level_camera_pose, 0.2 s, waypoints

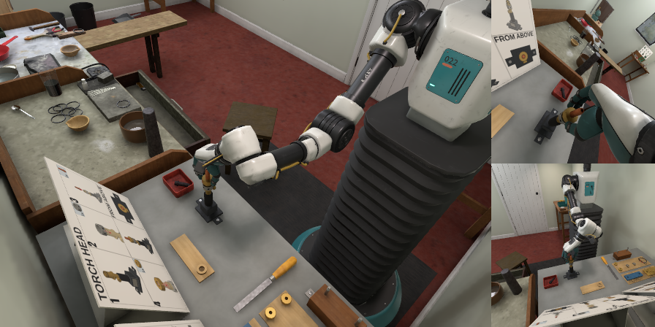R -65 671 598, -1 100 0, -68 0 73, 25, tips 12 27 124, 24 67 125, 7 68 126, -10 43 56, -22 42 51. Base. Camera 828, 4 71 70, 100 -6 0
R484668399499600500432500573025t500500500i500500500m500500500r500500500l500500500 B500500500

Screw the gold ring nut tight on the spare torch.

R484668399500600500432500574000t515536484i496480493m498479490l501500500
